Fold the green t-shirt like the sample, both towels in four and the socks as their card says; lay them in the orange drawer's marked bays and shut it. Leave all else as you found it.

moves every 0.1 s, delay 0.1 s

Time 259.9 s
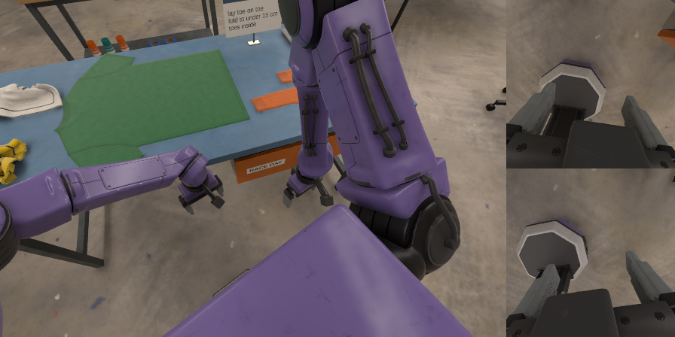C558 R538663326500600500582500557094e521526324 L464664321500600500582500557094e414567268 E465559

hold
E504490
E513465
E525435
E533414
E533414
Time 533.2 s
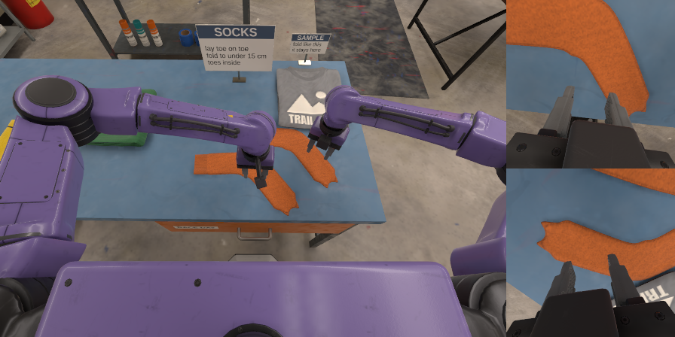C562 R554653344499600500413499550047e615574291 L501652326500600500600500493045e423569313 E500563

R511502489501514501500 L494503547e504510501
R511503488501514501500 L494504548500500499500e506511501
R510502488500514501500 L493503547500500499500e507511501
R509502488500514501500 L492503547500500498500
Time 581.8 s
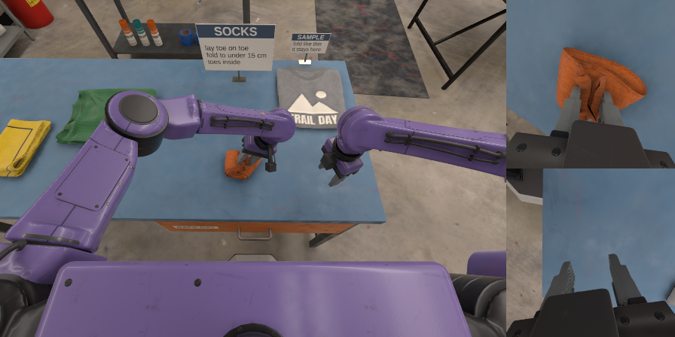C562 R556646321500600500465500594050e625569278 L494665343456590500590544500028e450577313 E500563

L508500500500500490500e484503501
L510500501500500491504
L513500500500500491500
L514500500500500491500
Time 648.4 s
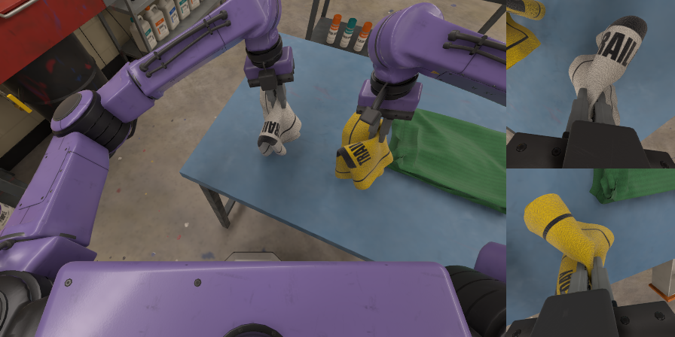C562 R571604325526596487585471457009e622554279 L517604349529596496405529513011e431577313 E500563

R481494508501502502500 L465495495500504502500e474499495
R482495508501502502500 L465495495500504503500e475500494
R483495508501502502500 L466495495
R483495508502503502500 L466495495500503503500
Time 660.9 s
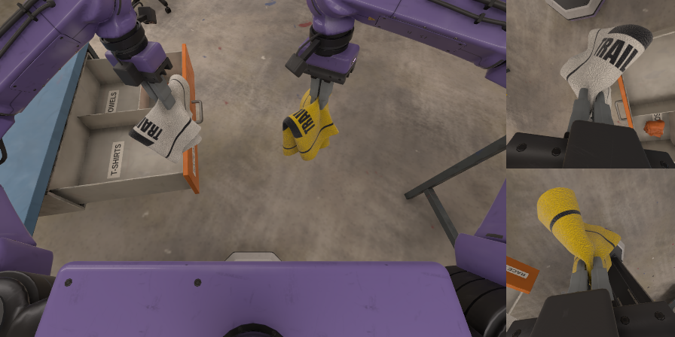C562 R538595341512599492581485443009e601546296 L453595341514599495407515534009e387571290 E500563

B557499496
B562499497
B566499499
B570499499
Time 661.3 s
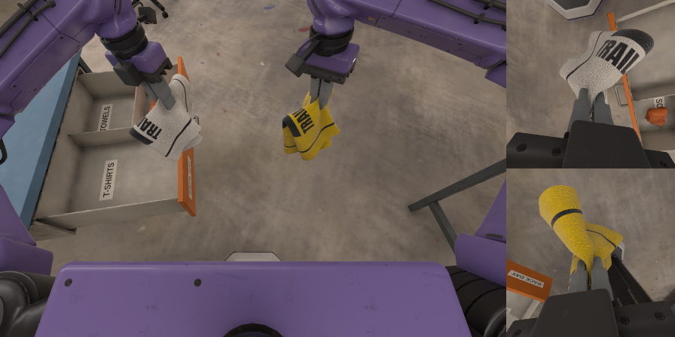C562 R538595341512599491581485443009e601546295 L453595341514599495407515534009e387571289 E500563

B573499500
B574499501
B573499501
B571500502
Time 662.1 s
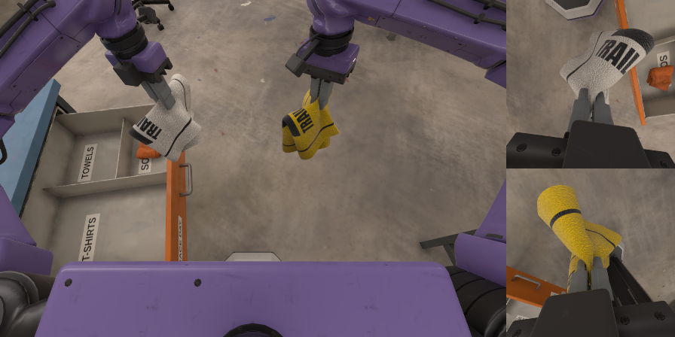C563 R538595340512599491581485443009e601546294 L453595341514599495407515534009e387571288 E500563

B546500501
B538500500
B529500500
B520500500
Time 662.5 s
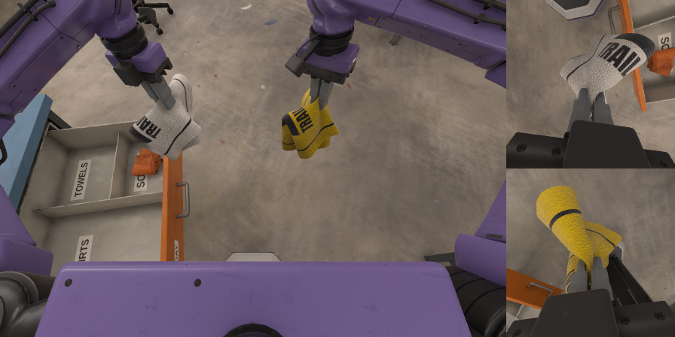C563 R538595340512599491581485443009e601546296 L453595340514599495407515534009e387571290 E500563

B510500500
B504500503
B505500510
B510500520
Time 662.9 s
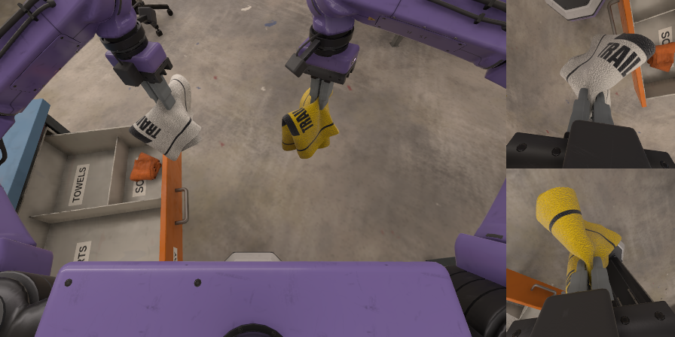C562 R538595340512599491581485443009e601546298 L453595341514599495407515534009e387571292 E500563

B516500530
R498502504 L498502503 B521500540
B526501548
L498500500 B531501557
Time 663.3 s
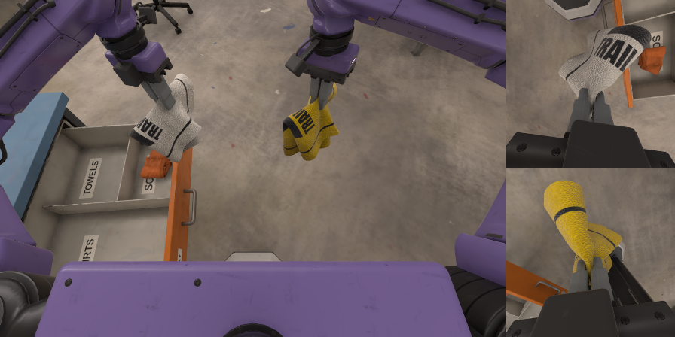C562 R538595340512599491581485443009e602546295 L453595341514599495407515535009e388571292 E500563

R498499499500499500500 L498500499500499500500 B535502563
B538502569
B541503575
R499500501 B544503579
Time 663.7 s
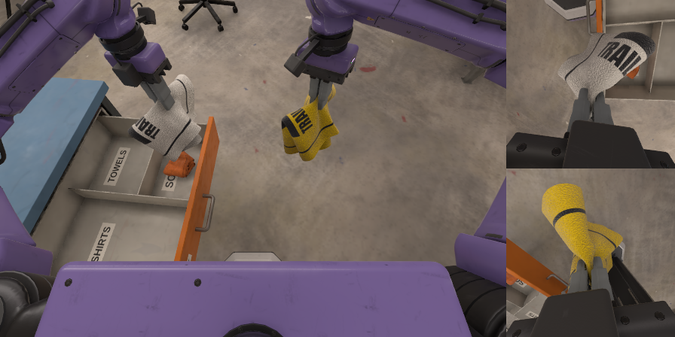C562 R538595341512599491581485443009e602546294 L453595340514599495407515534009e388571292 E500563

B546503583
R499499500500499500500 B547503584
L499499500500499500500 B547504586
B547504586
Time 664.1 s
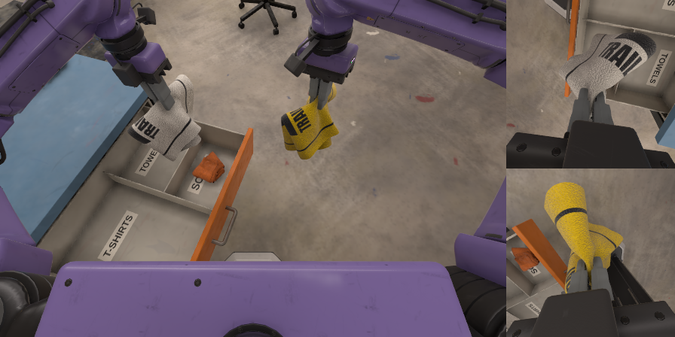C562 R538595341512599491581485443009e602546292 L453595340514599495407515534009e388571293 E500563

B546504583
B545503579
B543503576
B540503572
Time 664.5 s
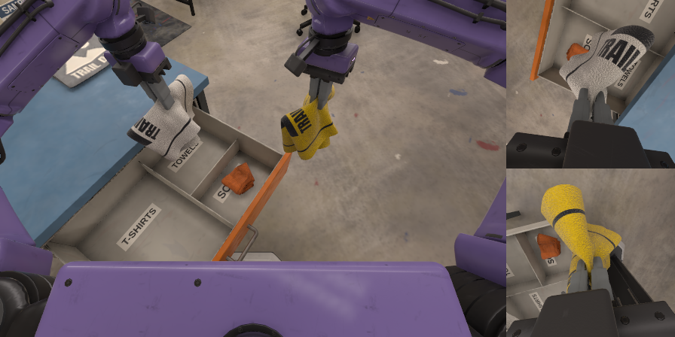C563 R538595341512599491581485443009e602546293 L453595340514599495407515534009e388571292 E500563

B537503567
B533502559
B529502550
B524502542
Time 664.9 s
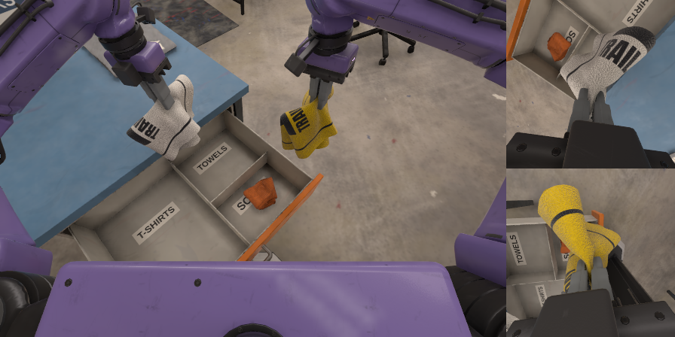C563 R538595340512599491581485443009e602546294 L453595340514599495407515534009e388571292 E500563

R502500498 L502499498 B519501534
B513501523
B508501514
R502499498 L502499499
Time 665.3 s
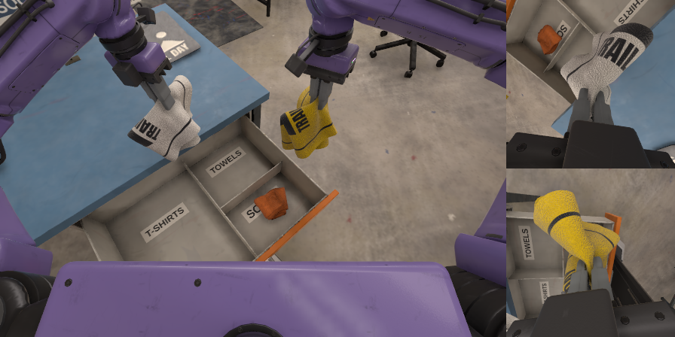C563 R538595340512599491581485443009e601546297 L453595340514599495407515534009e387571291 E500563

hold
hold
hold
hold
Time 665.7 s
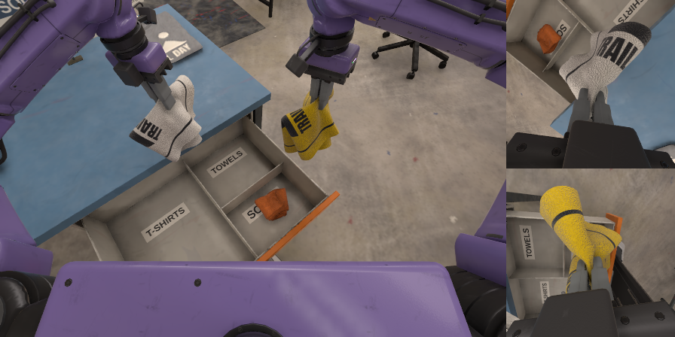C562 R538595341512599491581485443009e601546298 L453595341514599495407515534009e387571292 E500563

B500500500
hold
hold
hold
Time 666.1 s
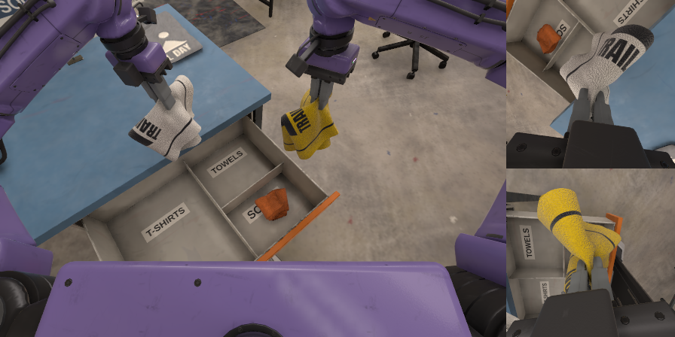C562 R538595340512599491581485443009e601546298 L453595341514599495407515534009e387571292 E500563

hold
hold
hold
hold
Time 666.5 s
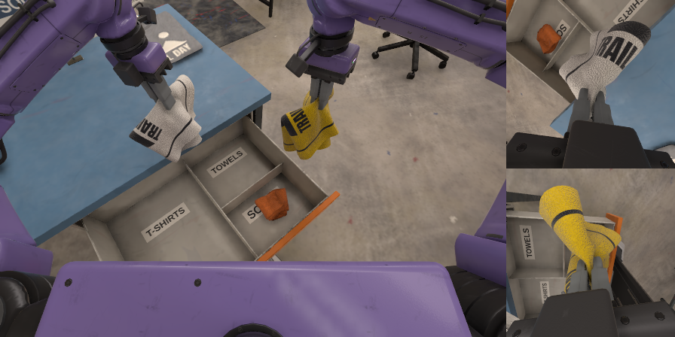C562 R538595340512599491581485443009e601546298 L453595341514599495407515534009e387571292 E500563

hold
hold
hold
hold
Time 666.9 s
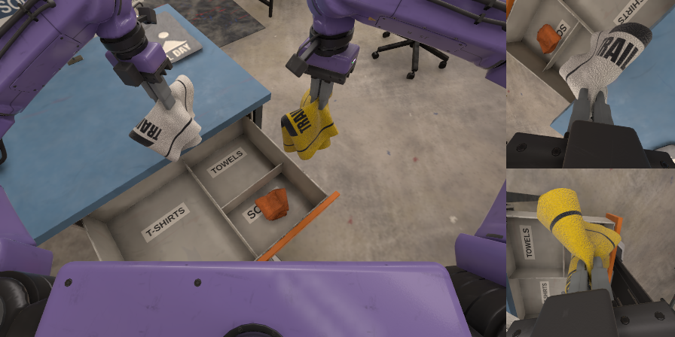C562 R538595340512599491581485443009e601546298 L453595341514599495407515534009e387571292 E500563

hold
hold
hold
hold
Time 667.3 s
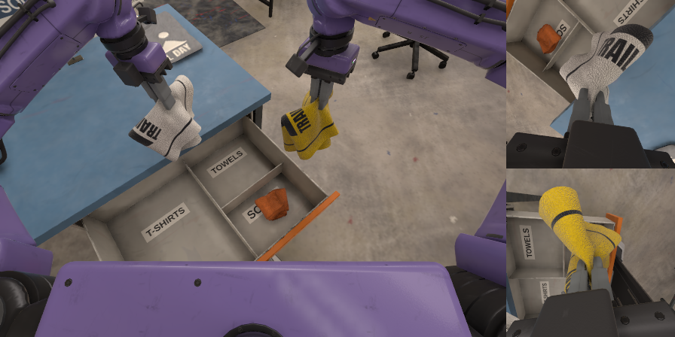C562 R538595340512599491581485443009e601546298 L453595341514599495407515534009e387571292 E500563

hold
hold
hold
hold
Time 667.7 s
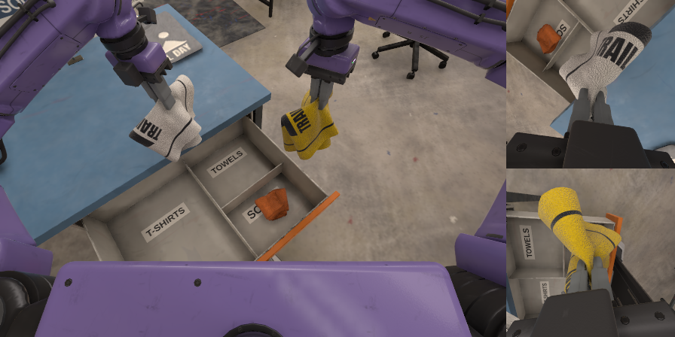C562 R538595340512599491581485443009e601546298 L453595341514599495407515534009e387571292 E500563

hold
hold
hold
hold
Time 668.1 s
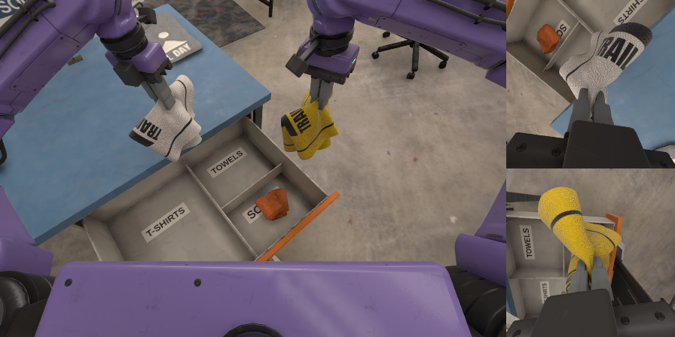C562 R538595340512599491581485443009e601546298 L453595341514599495407515534009e387571292 E500563

hold
hold
hold
hold
hold
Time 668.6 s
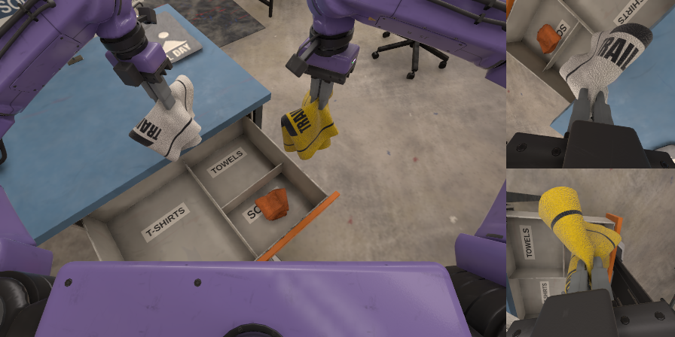C562 R538595340512599491581485443009e601546298 L453595341514599495407515534009e387571292 E500563

hold
hold
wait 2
R493510493500502500500 L495500491500500501500
R486521486500504500500 L489501483499501501500
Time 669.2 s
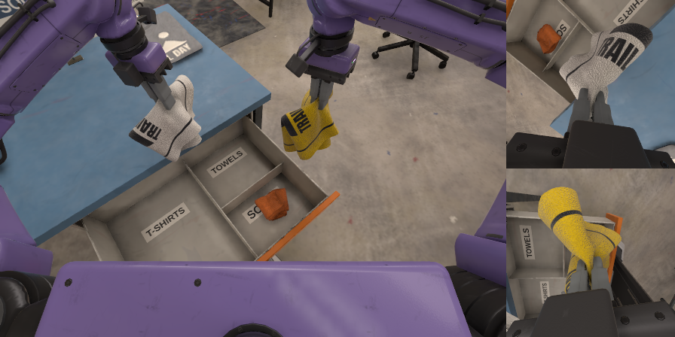C562 R538595340512599491581485443009e601546298 L453595341514599495407515534009e387571292 E500563

R480529480500505500500 L485502476499502501500
R479529479500506500500e496512507 L483502474499502501500
R479529480500506500500 L484502474499502502500
R480530480500506500500 L484501475499502502500
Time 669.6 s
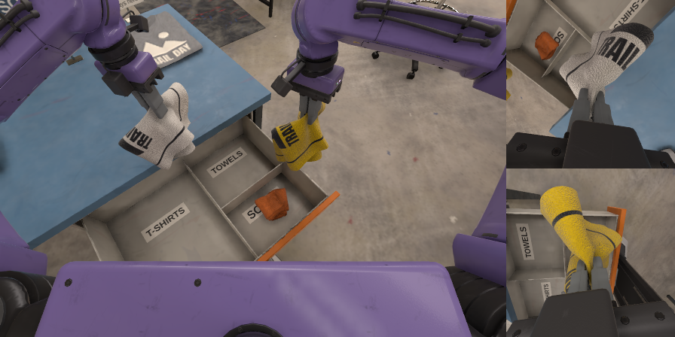C562 R533603335512599491577485438009e600548300 L449595334513599494408514536009e382571286 E500563

R480530480500506501500 L485501476499503502500
R480530480500507501500 L484501476499502502500
R479530479500507500500e490512509 L484502475499502502500
R479530479500507500500 L484502475498502502500
